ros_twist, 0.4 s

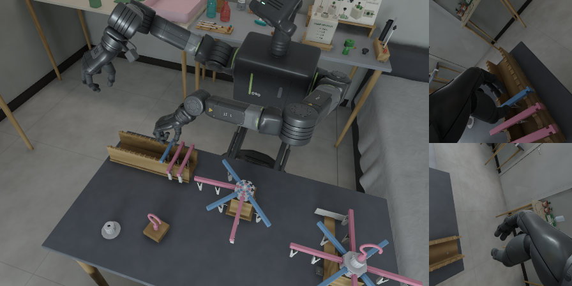R 466 -459 340, -17 -16 -97, 77 -63 -4, 23, tips 15 28 125, 24 66 126, 6 66 125, -10 40 66, -22 39 60. L 421 -268 130, 16 2 -99, -12 99 0, 23, tips 15 -28 124, 23 -66 125, 6 -66 125, -10 -40 66, -21 -39 59. Base. Camera 1001 114 861, -64 -23 -73, -39 92 6

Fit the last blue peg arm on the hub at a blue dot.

right_twist: {linear: {x: 0.000, y: 0.001, z: 0.000}, angular: {x: 0.00, y: 0.00, z: 0.00}}
right_gripper: {position: 0.024}
right_thumb: {thumb_x: 0.000, thumb_y: 0.000, thumb_z: 0.000}
right_index: {index_x: 0.000, index_y: 0.000, index_z: 0.000}
right_middle: {middle_x: 0.000, middle_y: 0.000, middle_z: 0.000}
right_ring: {ring_x: 0.000, ring_y: 0.000, ring_z: 0.000}
right_little: {little_x: 0.000, little_y: 0.000, little_z: 0.000}
left_twist: {linear: {x: -0.004, y: -0.006, z: -0.004}, angular: {x: 0.01, y: -0.03, z: -0.02}}
left_gripper: {position: 0.023}
left_thumb: {thumb_x: 0.000, thumb_y: 0.000, thumb_z: 0.000}
left_index: {index_x: 0.000, index_y: 0.000, index_z: 0.000}
left_middle: {middle_x: 0.000, middle_y: 0.000, middle_z: 0.000}
left_ring: {ring_x: 0.000, ring_y: 0.000, ring_z: 0.000}
left_little: {little_x: 0.000, little_y: 0.000, little_z: 0.000}
cmd_vel: {linear: {x: 0.000, y: 0.000}, angular: {z: 0.000}}
